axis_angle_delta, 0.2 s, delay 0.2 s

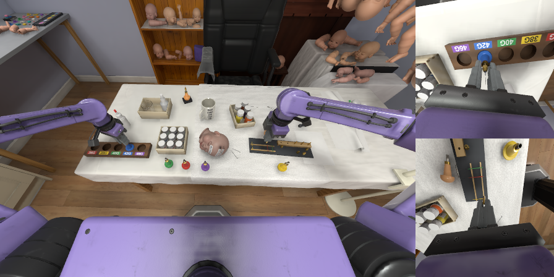R 442 -264 138, 0 -1 -100, -100 1 0, 4. L 455 397 90, 0 0 -100, 33 94 0, 18. Base. Head 0 58. Camera 119 0 651, 53 0 -85, 0 -100 0

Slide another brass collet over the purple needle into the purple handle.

right position: -3.8 12.9 2.6; rotation: 0.94 0.33 -0.05 0.5; gripper: 0.0
left position: 0.0 0.0 0.0; rotation: 0.00 0.00 1.00 58.2
base: 0.0 0.0 0.0
head: -0.1 -0.1
